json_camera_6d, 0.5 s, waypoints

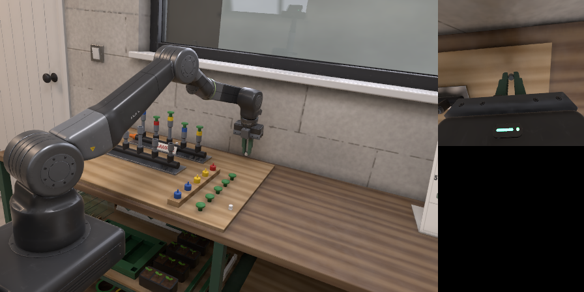R 115 19 1268, -2 87 48, 91 22 -36, 12. Base. Camera 508, 10 -94 -34
{"arm": {"position": [0.115, 0.019, 1.268], "rotation": [0.423, -0.430, 0.798, 0.906, 0.224, -0.360], "gripper": 0.012}, "base": [0.000, 0.000, 0.000]}

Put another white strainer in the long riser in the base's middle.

{"arm": {"position": [-0.040, -0.077, 1.196], "rotation": [0.423, -0.428, 0.799, 0.906, 0.223, -0.360], "gripper": 0.009}, "base": [0.000, 0.000, 0.000]}
